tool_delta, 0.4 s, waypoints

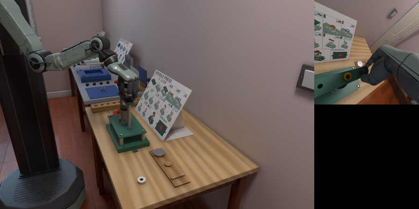R -123 385 951, 0 100 -5, 93 -2 -37, 15, tips 18 32 149, 20 79 151, 8 54 83, -14 51 74. Base. Camera 1397, 1 40 91, 100 -3 0

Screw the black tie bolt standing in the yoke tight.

R501500500500500500496t482504500i517496500r500500500 B500500500
